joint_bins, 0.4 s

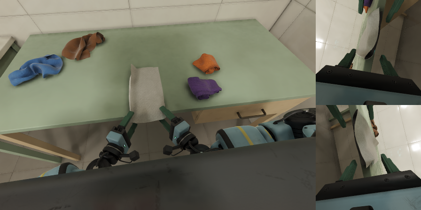R joints 77 41 -110 124 -52 -67 19, 428 -64 805, 87 46 -14, 16 -1 99, 72. L joints 47 42 -76 124 -53 -48 2, 426 62 798, 87 -47 -15, -18 -1 -98, 72. Torso joints 393. Base. Head -8 58. Camera 188 -10 1281, 52 -7 -85, -14 -99 0

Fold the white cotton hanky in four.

128 124 130 125 131 128 127 167 130 124 128 125 131 128 125 167 128 128 128 128 128 128
